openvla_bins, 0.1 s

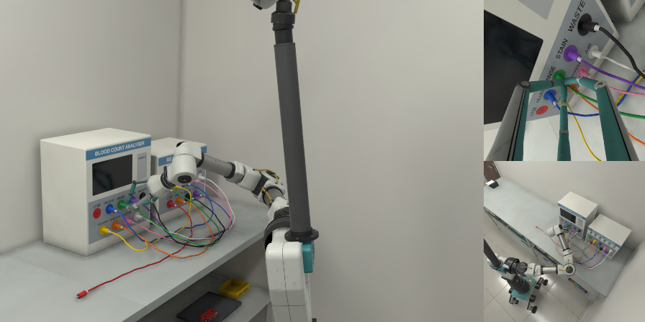R -406 156 1870, -74 43 51, 43 89 -13, 2, tips 0 -7 198, 8 2 199, -7 3 198. Base. Camera 1660, 6 -97 -23

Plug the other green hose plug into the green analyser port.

128 128 128 128 128 128 0 128 126 128 130 129 128 127 129 128 128 128 128
